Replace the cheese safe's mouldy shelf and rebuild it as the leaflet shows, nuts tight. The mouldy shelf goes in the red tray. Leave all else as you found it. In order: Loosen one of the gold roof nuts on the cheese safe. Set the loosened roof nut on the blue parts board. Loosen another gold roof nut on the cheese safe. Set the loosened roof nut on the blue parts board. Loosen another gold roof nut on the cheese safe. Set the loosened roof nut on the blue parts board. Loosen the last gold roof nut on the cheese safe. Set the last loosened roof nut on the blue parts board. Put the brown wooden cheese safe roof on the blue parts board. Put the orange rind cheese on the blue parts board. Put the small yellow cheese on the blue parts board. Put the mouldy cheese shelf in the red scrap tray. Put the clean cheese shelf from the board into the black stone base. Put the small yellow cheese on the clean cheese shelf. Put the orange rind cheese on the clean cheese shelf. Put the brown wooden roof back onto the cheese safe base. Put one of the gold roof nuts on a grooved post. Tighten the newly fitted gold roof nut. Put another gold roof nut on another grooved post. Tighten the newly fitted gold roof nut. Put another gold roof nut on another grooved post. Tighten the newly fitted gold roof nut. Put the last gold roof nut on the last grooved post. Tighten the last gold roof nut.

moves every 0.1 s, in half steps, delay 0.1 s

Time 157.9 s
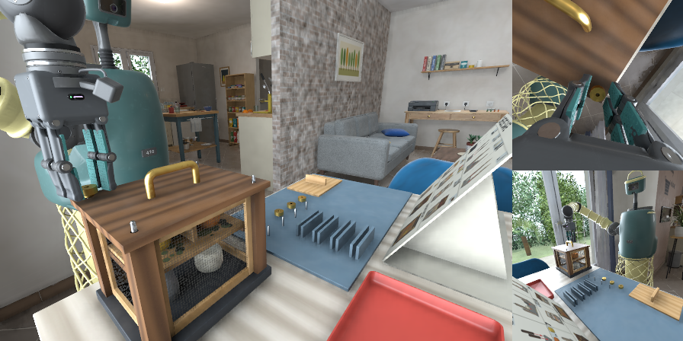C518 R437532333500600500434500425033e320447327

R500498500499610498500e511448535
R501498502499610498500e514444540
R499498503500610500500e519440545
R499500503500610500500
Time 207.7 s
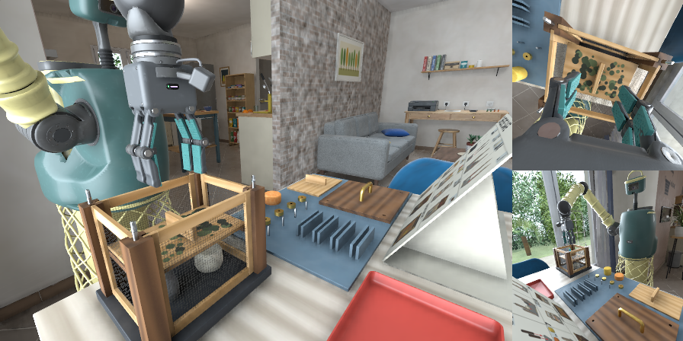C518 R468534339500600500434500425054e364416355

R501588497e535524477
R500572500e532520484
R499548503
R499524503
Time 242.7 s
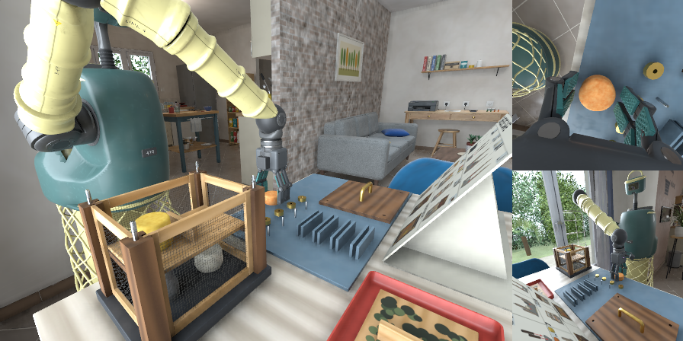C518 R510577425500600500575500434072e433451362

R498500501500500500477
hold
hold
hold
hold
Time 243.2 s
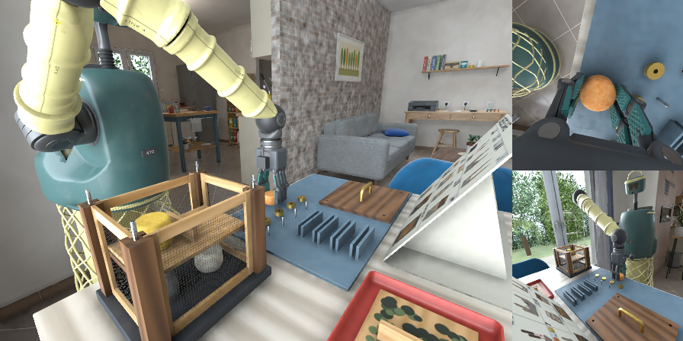C518 R510577425500600500575500434053e433451362

hold
R500472500
R498440497
R491416484e455466482
R485410469e444468470
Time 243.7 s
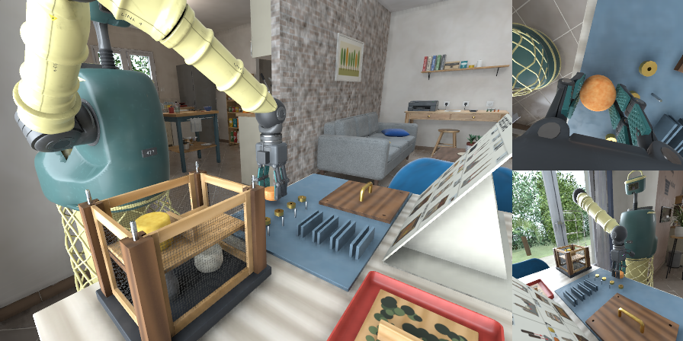C518 R510569424500600500576500434053e427446361

R477416448e434470462
R471424434e426474455
R468430428e425478453
R467434427e424482456
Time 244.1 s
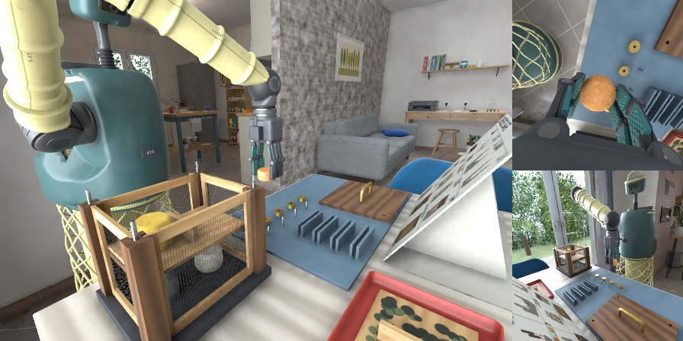C518 R504551412500600500576500434053e411440351

R466434425e423486459
R466436425e425490462
R465438423e426492464
R466442420e425496465
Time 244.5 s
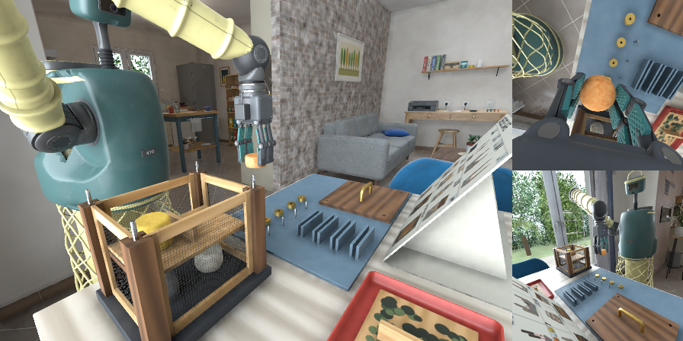C518 R497537396500600501576500434053e394438342

R463452415e425502462
R460462410e425508462
R460476406e427516461
R459486404e430522462
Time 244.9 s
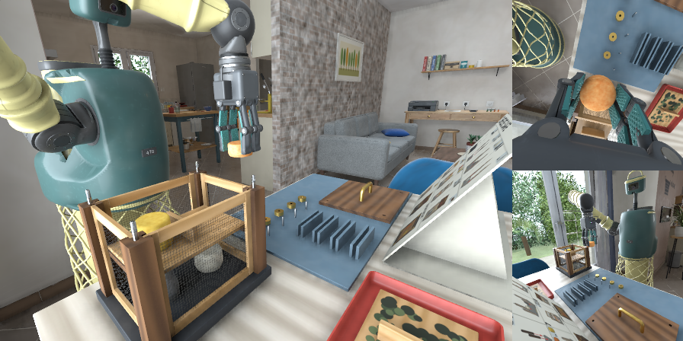C518 R489528379500600501576500434053e381439336

R458494402e432524463
R457500405e436526465
R463516415e445530469
R470538427e461532472
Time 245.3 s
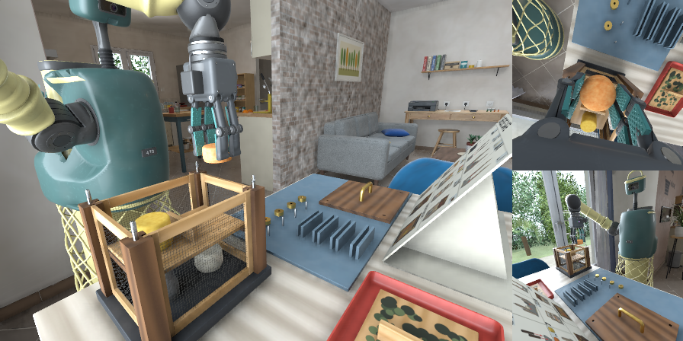C518 R479526356500600501576500435053e363446325

R483568459e487532477
R495590487e511530482
R503586501e520526486
R501568502e517520490
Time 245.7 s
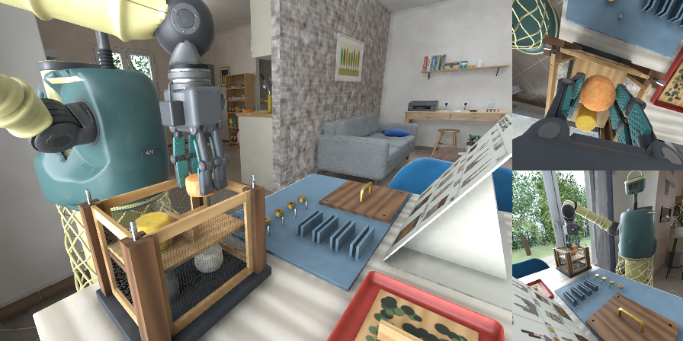C518 R476542348499600501576501435053e364453321

R498546501e510516494
R501530502
R501514502
hold
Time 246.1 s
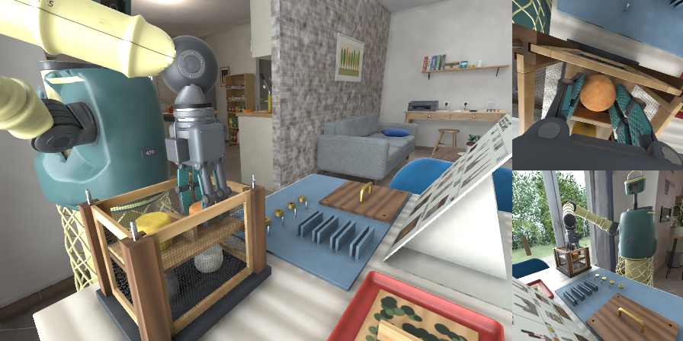C518 R476552348500600500576500434053e365455320

hold
R500502500500500500519
hold
hold
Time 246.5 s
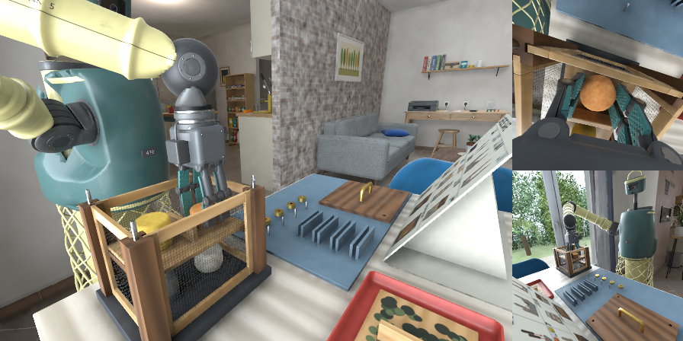C518 R476552348500600500576500434067e365455320

hold
R499484503
R499456503
R499426503e483478510
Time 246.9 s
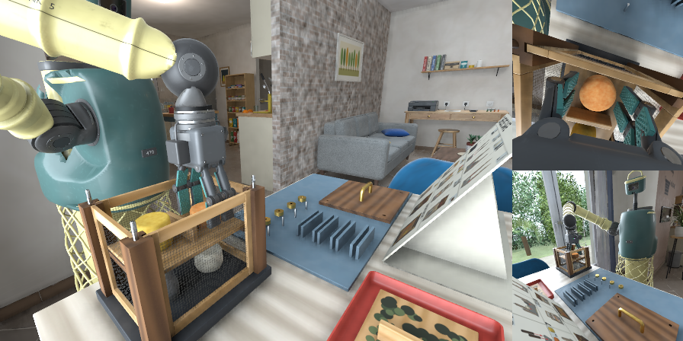C518 R476551348500600500576500434072e365455321

R501406502e479474512
R512410509e497470518
R533428525e526468525
R559456542e556470530
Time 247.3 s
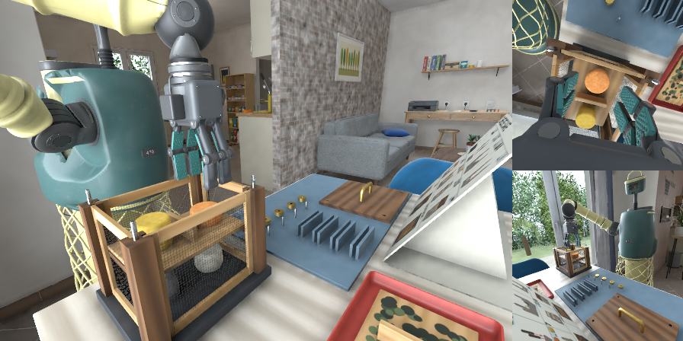C518 R477531350500600501576500434072e364447325

R576482556e582476534
R583498561e593482537
R586504561e595488540
R587506563e593492541
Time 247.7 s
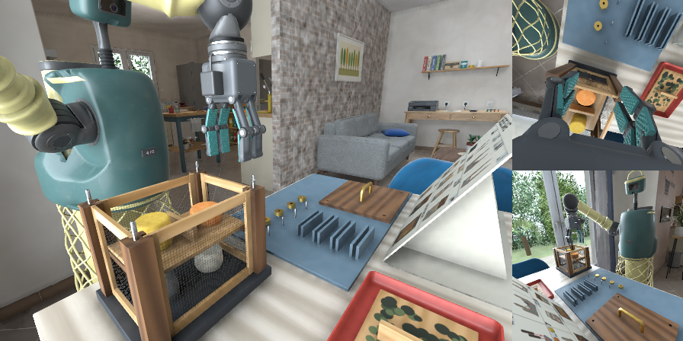C518 R494527361499600500576501434072e383443333

R584512562e590498541
R586516561e589502543
R586520561e590508545
R583522561e586514545
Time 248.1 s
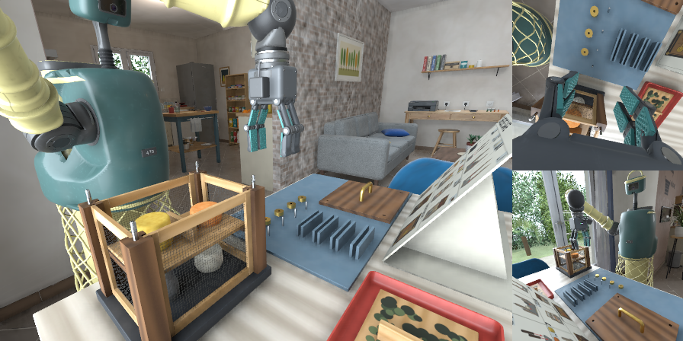C518 R511529373499600500576501434072e399443340

R583524561e585518548
R585526560e584522551
R585528560e583524552
R583528561e582528555
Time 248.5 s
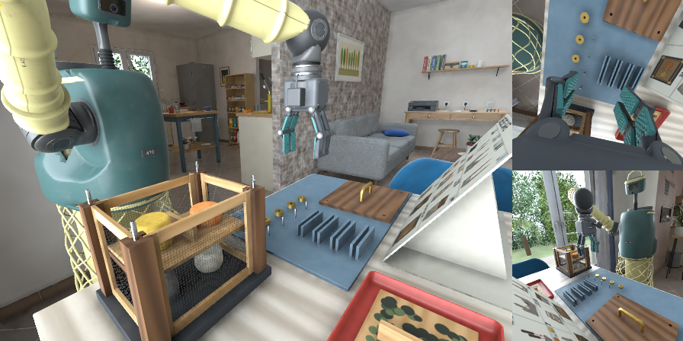C518 R531535388499600500576501435072e423448354

R582526559e578532557
R582526559e576534560
R585528560e575538563
R584528558e574544566
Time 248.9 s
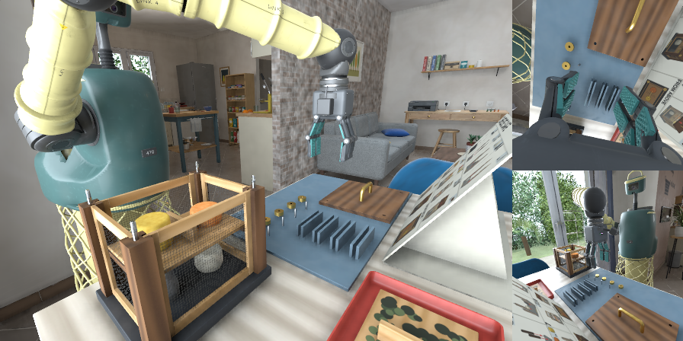C518 R550540401499600500576501435072e441456368

R582528559e569548569
R582526559e568552574
R583526561e566558580
R581530557
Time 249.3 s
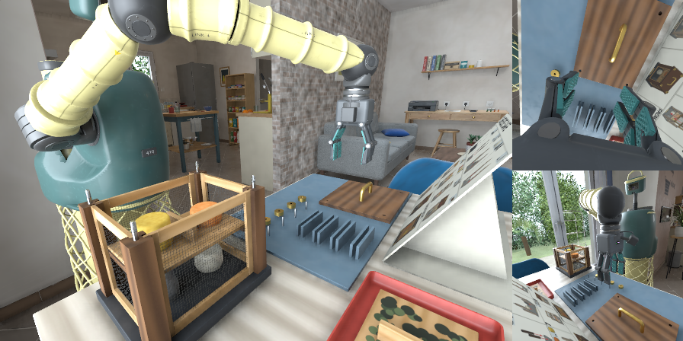C518 R568546414499600500576501435072e457468385

R579536554
R560544540499502498500
R530550520
R509540504
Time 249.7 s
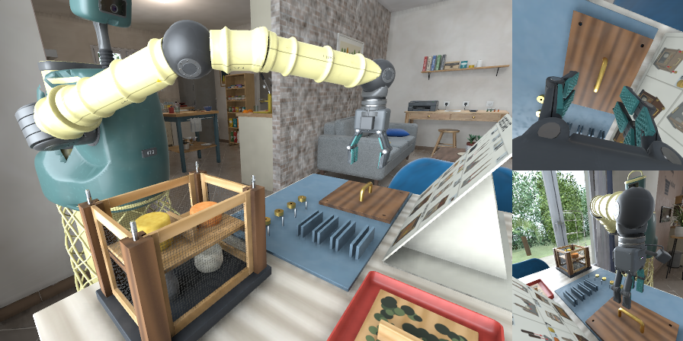C518 R583555425499600500575501434072e467481400

R501518497
hold
hold
hold
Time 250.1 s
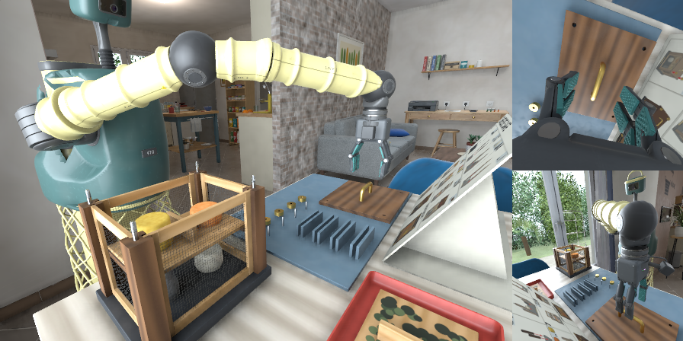C518 R583558425500600500575500434072e467482400

hold
R500500500
R500500500
R499500498
hold
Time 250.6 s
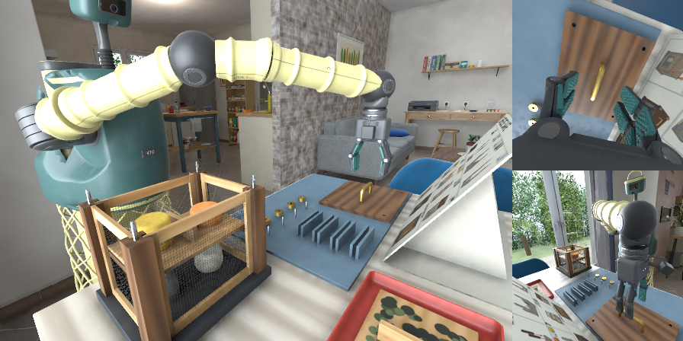C518 R583559424500600500575500434072e467482399

hold
R500500500
hold
R500504500500500500470
R498528501
R498552501e504524491
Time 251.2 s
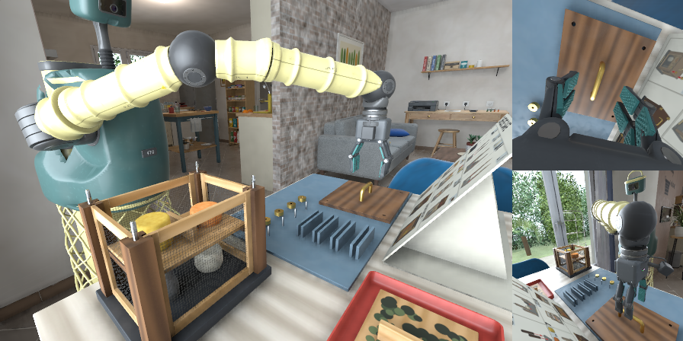C518 R583559424500600500575500434064e467483399

R500556500e503528489
R500544500
R498526501
R498510501
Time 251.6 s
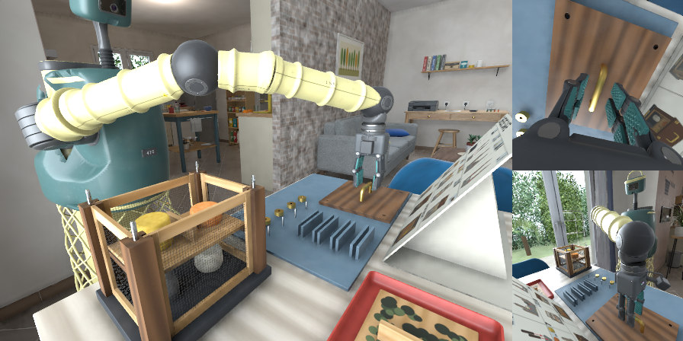C518 R583570424500600500575500434042e468487398

hold
R500500500
hold
hold
R500500500500498500460
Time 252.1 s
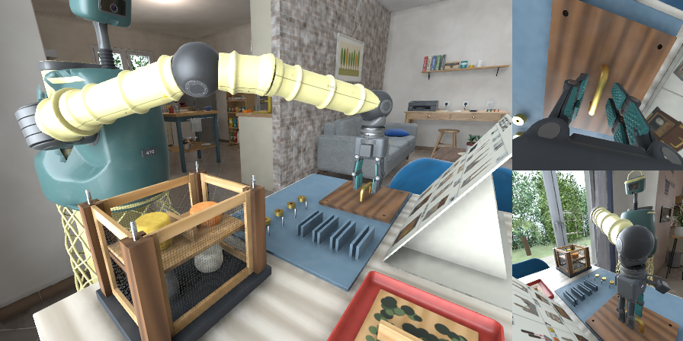C518 R583571424500600500575500434042e468488398

R500500500500498500460
R500500500500500500461
hold
hold
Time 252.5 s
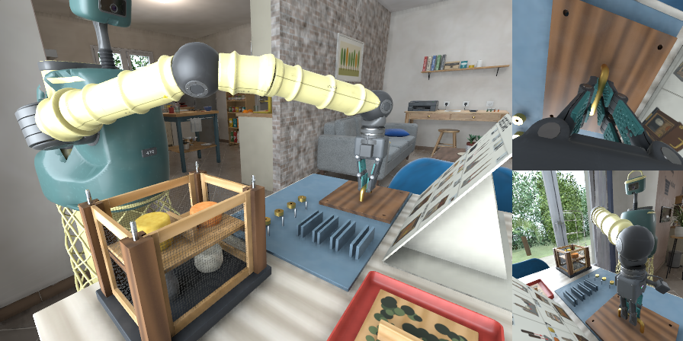C518 R583571424500600500575500434011e468488398

hold
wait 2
R498468501
R495436499
R484408488
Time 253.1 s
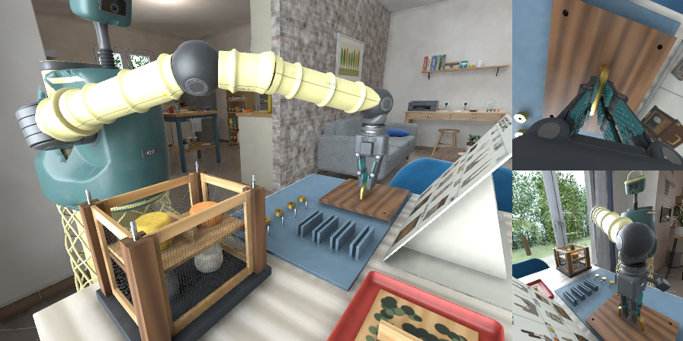C518 R583565424500600500575500434011e467484398

R469400478e467434466
R450410462e455428441
R434426450
R424436444
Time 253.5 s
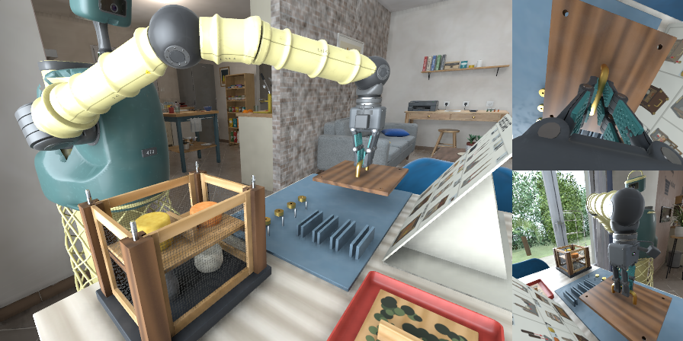C518 R572547417500600500575500434011e458468386

R423440443
R422442441e429442428
R422442441e428450431
R422442441e425450437
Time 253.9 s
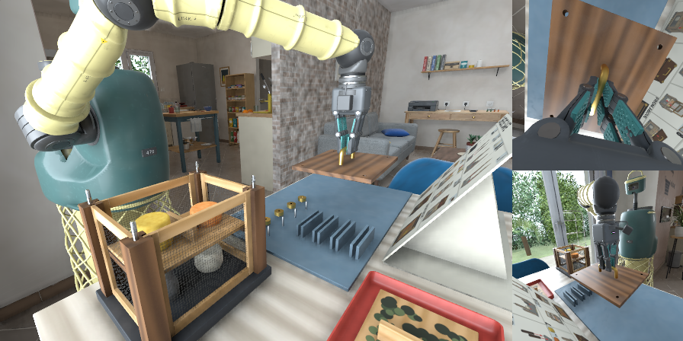C518 R556535404500600500575500434011e442455371

R421442442e422452441
R422444443e423458445
R421446442e419462447
R419450438e416466446
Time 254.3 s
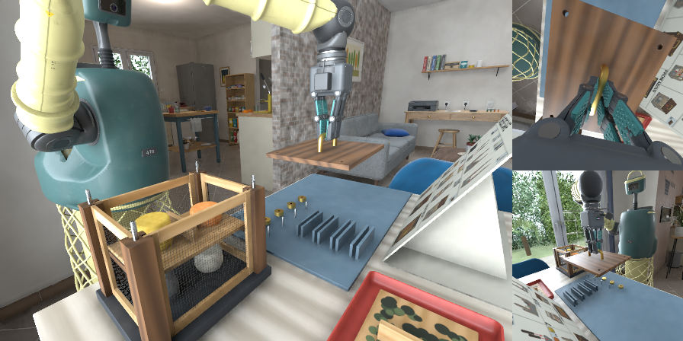C518 R539523392500600500575500434011e424445358

R416458438e415472447
R415468436e412478447
R412478435e412486447
R411486433e410492448
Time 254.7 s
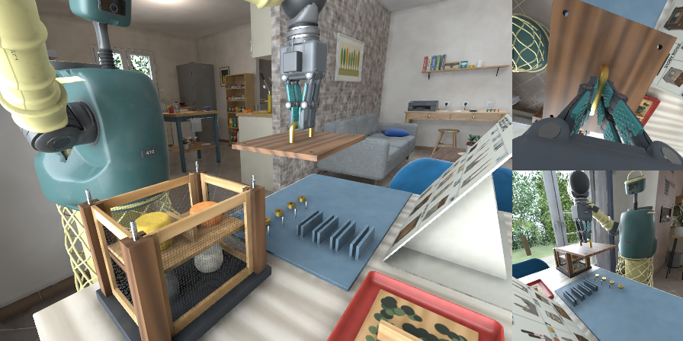C518 R520516378500600500575500434011e405440347

R410492432e407498447
R411496433e408502449
R411498433e408506451
R411498433e408512456
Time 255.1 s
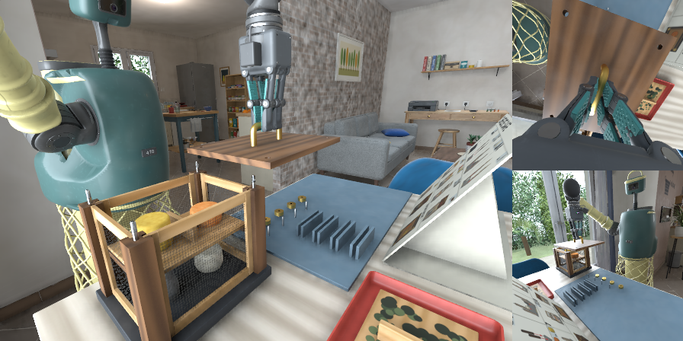C518 R503516365500600501576500434011e390440338

R413496432e407516459
R411498433498502501500e404518461
R411498433e403522463
R412498435e405526467
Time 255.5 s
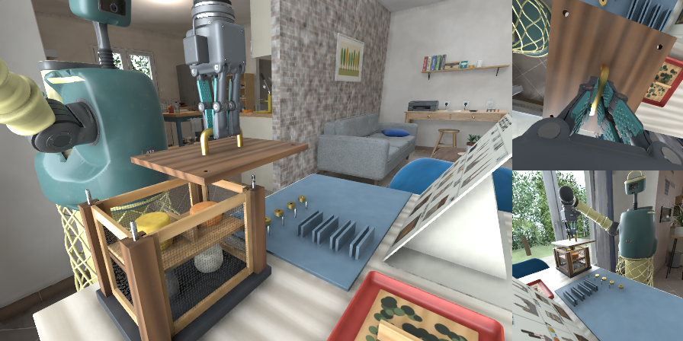C518 R483516351500600500575500434011e369443329

R419500438e411530470
R443516457
R468532477
R489524493
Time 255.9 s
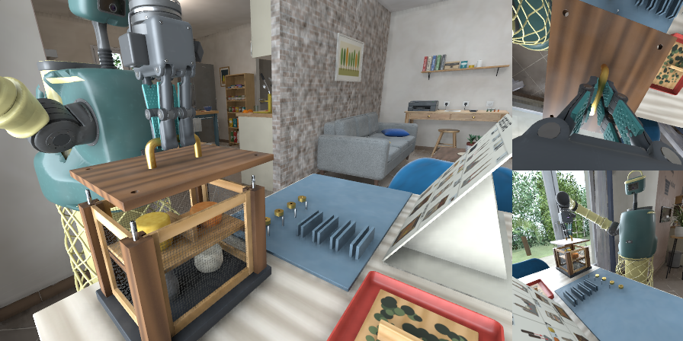C518 R468519339500600500575500434011e350450322

R497506499
hold
hold
hold
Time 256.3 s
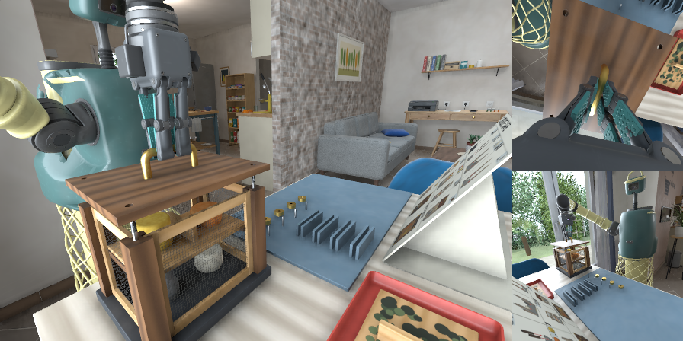C518 R468521339500600500575500434011e349451321

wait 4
R501496502
hold
hold
hold
R499504503
R499510503500498500500
R501512502
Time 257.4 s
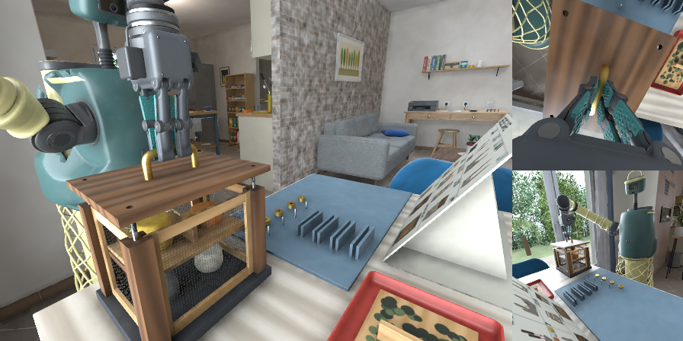C518 R468522339500600500575500434011e350451321

R501510502
hold
hold
R501498502
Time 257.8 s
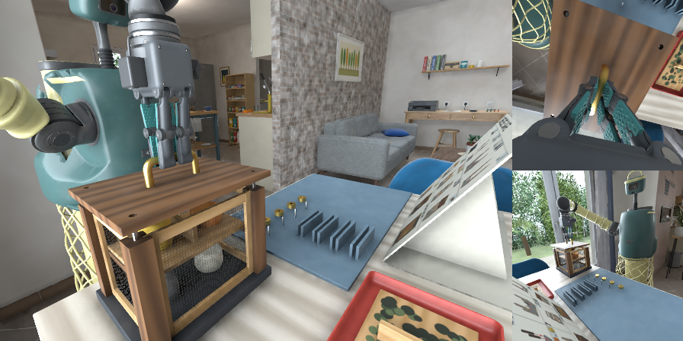C518 R468524339500600500575500434011e350451321

hold
hold
R499504503
R499512503
R501518502
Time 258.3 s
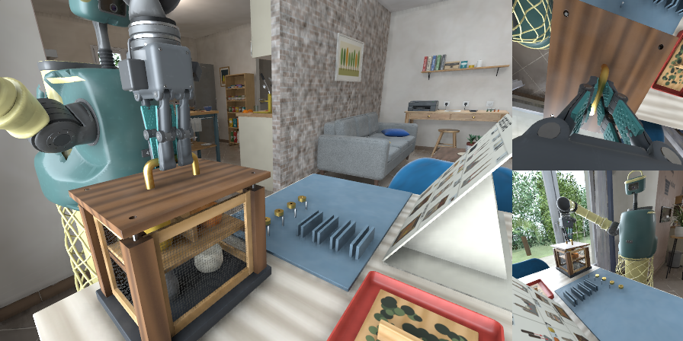C518 R468526339500600500575500434011e350452321

R501516502
R501512502
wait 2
R502500499
R502492499
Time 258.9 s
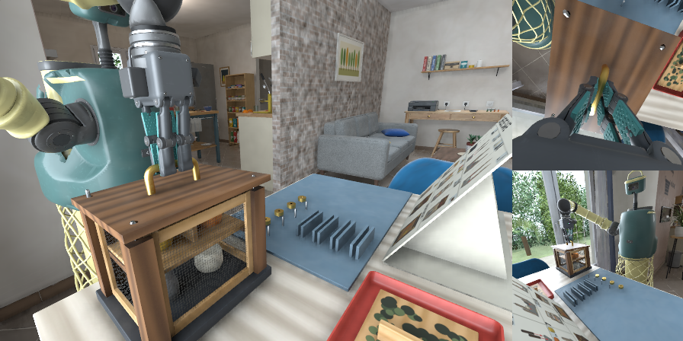C518 R467527340500600500575500434011e350452321

R501490502
R499492503500498500500
R499502503e499508494
R501512502
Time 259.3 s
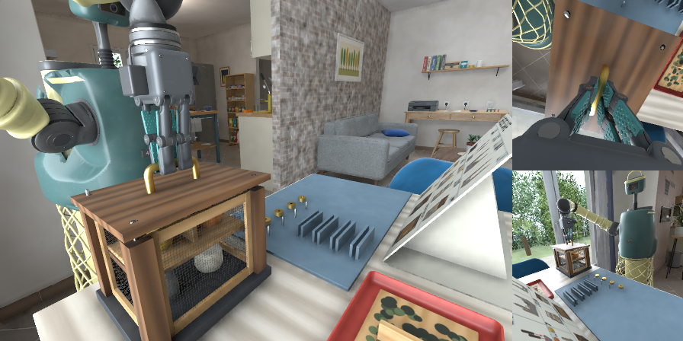C518 R467526340500600500576500434011e350452320

R501512502
hold
hold
R501500502
R501492502
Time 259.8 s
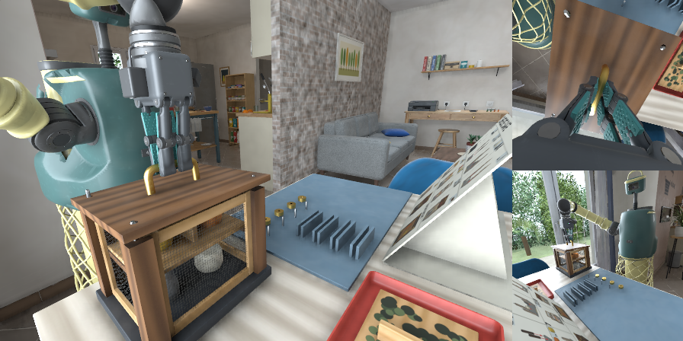C518 R467527340500600500576500434011e350453320

R500490500
hold
R500504500
R500514500
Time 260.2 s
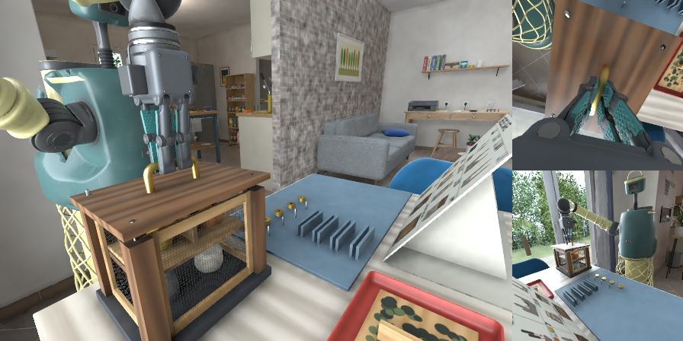C518 R467526339500600500576500435011e350452320

hold
R501502502
R499500503
hold
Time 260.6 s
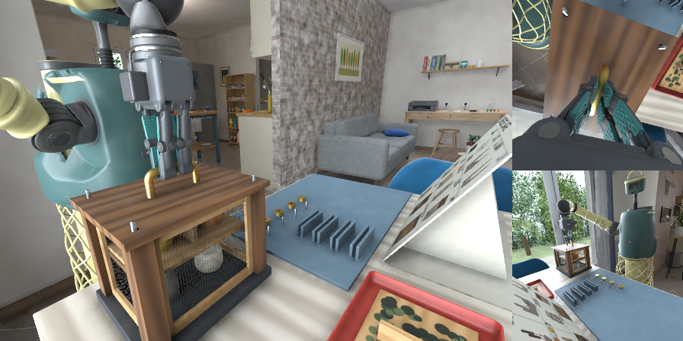C518 R467528339499600500576501435011e350453320

R499502503499500498525
hold
hold
hold
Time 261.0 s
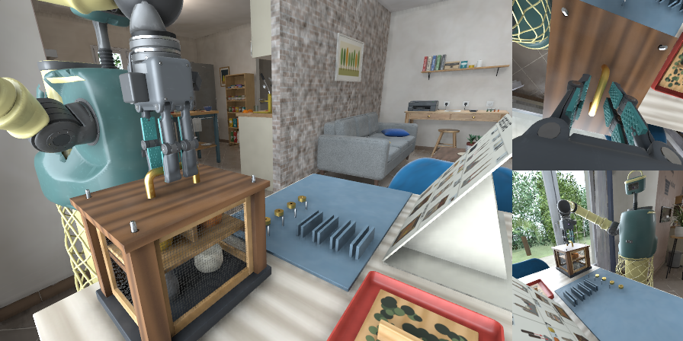C518 R467528339500600500576500434036e350453320

R500494500
R501472502
R506450510e501486511
R526456541500502500500e529476518
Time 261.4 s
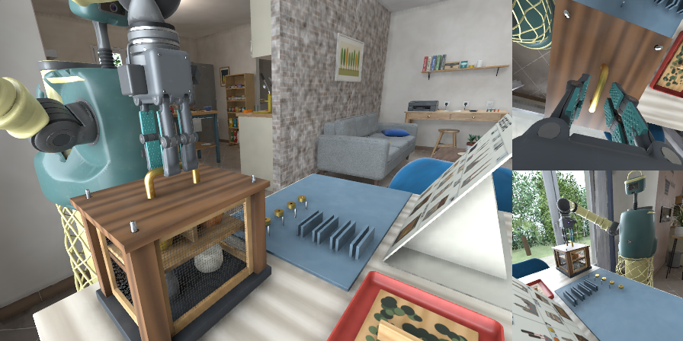C518 R467524339500600500576500435036e350452320

R546478568500504500500e556466526
R558494582e572462530
R560498585500504500500e577466534
R559502586500506500500e578470536
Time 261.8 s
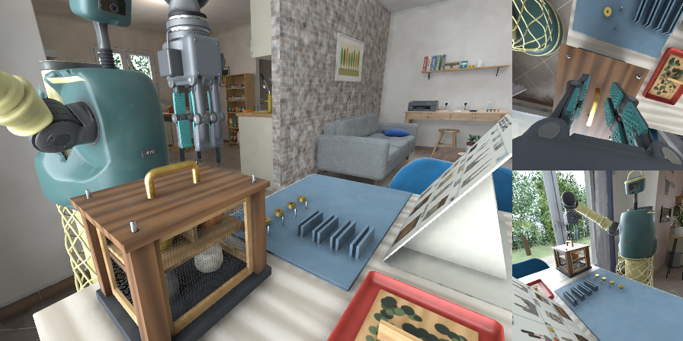C518 R478520354500600500574500433036e360445326

R560504585500506500500e576474537
R559514584502506499500e578480536
R556530581502506499500e577488534
R549550569502506499500e572498530
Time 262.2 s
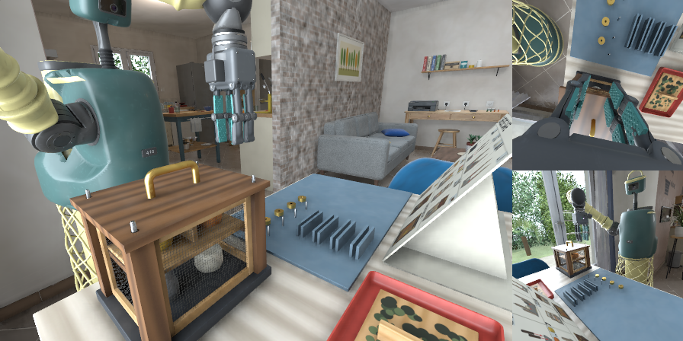C518 R492523374499600500571500429036e382439336

R541572560502506499500e568508523
R532586544501506497500e561518514
R523594533501504497500e555524508
R520598528502504499500e554528506
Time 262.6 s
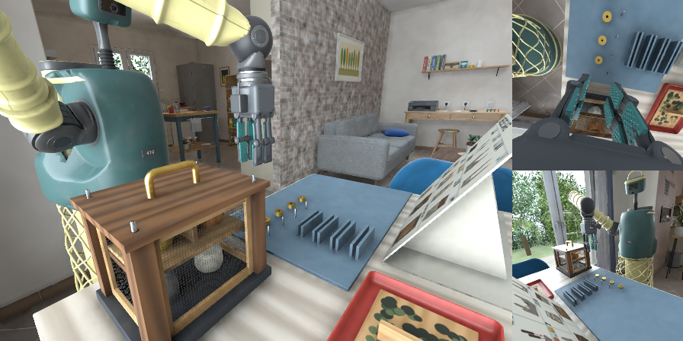C518 R500541385500600500568500426036e396442340

R520598528502506499500e557530507
R518598524e554532506
R514592520499504498500e550532506
R507576512
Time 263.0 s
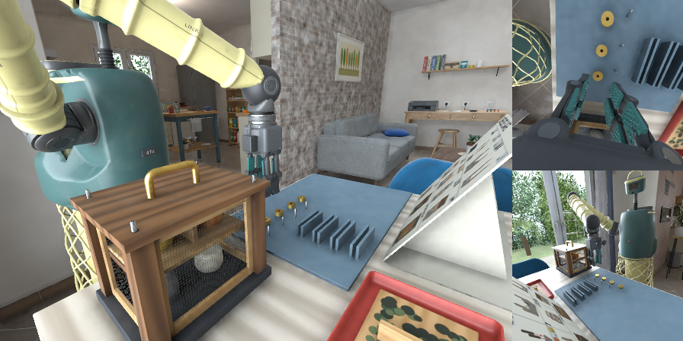C518 R504562390499600500565500424036e409448342

R502558503
R500530500
R500508500
hold
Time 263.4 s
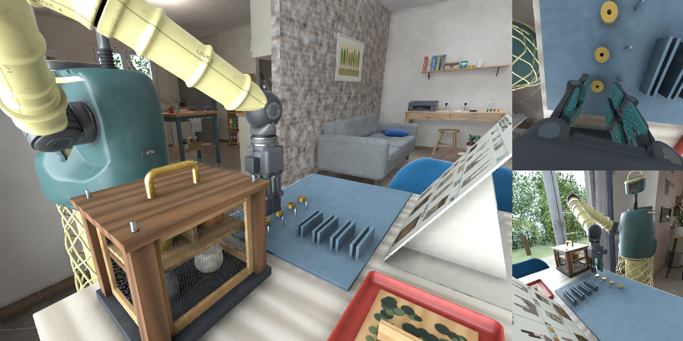C518 R504569391500600500565500424036e412451342

hold
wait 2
R499518498
R499534498
R499538498e510520494
